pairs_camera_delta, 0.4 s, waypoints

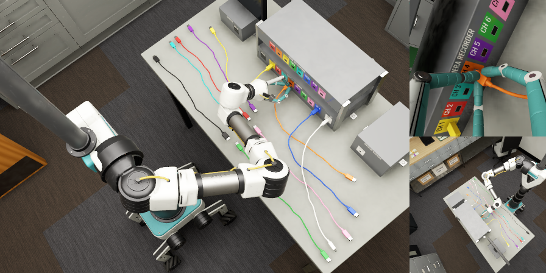R 330 -204 1522, 80 -19 56, -38 57 73, 6, tips 0 -2 194, 11 7 198, -11 8 198. Base. Camera 1428, -15 -36 -92

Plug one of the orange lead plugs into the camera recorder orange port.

position x=+2 y=+0 z=+1 rotation rx=+0.2 ry=+0.3 rz=+0.0 grip=+1 thumb thumb_x=+0 thumb_y=-1 thumb_z=+0 index index_x=+1 index_y=+0 index_z=+0 middle middle_x=-1 middle_y=+1 middle_z=+0 | base forward=+0 left=+0 turn_left=+0.0
